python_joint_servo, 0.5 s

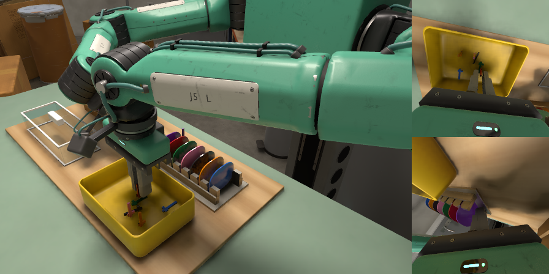R joints 81 28 -85 93 -51 80 -125, 488 5 891, -57 47 -68, -7 -85 -53, 0. L joints 102 31 -102 97 100 -81 76, 594 105 902, 0 -5 -100, 19 -98 5, 11. Torso joints 523. Camera 732 488 1267, -48 -68 -56, -82 58 0
right.servo_j([1.414, 0.489, -1.486, 1.625, -0.898, 1.397, -2.184])
right.gripper.move(0.000)
left.servo_j([1.775, 0.535, -1.773, 1.693, 1.748, -1.411, 1.319])
left.gripper.move(0.011)
torso.move(0.523)

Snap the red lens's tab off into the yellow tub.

right.servo_j([1.409, 0.489, -1.507, 1.624, -0.927, 1.397, -2.182])
left.servo_j([1.790, 0.531, -1.756, 1.679, 1.771, -1.438, 1.310])
left.gripper.move(0.012)
torso.move(0.522)
